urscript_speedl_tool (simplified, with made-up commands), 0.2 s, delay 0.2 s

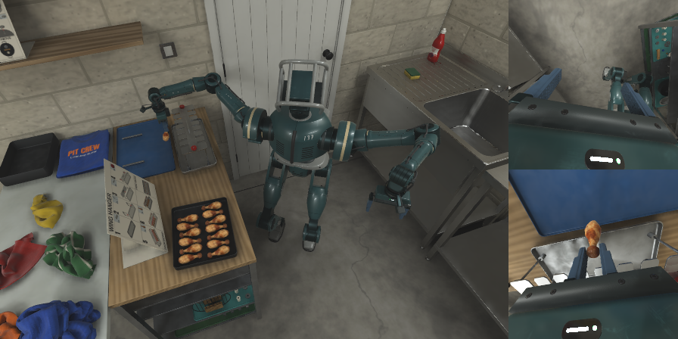R -547 1017 1279, 0 100 -1, -33 1 94, 23. L 447 972 651, 0 100 0, -95 0 32, 110. Base. Camera 1998, -4 73 68, 100 6 0

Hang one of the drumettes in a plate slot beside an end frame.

right: speedl(in_tool([-0.018, 0.191, 0.004, 0.00, 0.00, 0.00]), a=5)
right: rq_move(204)
left: speedl(in_tool([0.000, 0.000, 0.000, 0.00, 0.00, 0.00]), a=5)
left: rq_move(0)
set_base([0.000, 0.000, 0.00])
